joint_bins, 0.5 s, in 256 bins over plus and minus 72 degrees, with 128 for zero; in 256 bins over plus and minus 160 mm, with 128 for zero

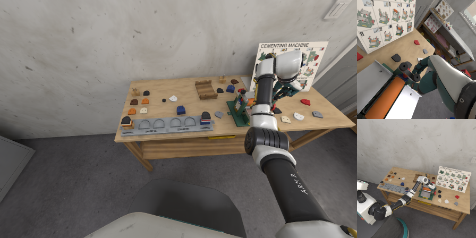R joints 61 7 58 -28 -94 54, 652 -383 153, 1 1 -100, 40 -91 0, 25, tips 14 27 124, 23 63 124, 6 70 125, -10 43 56, -22 41 51. Torso joints 288. Base. Camera 109 12 578, 59 13 -80, 19 -98 -2

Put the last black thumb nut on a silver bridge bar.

130 128 129 128 125 126 97 128 127 129 128 129 129 128 126 129 128 127 134 128 127 132 128 128 128 128
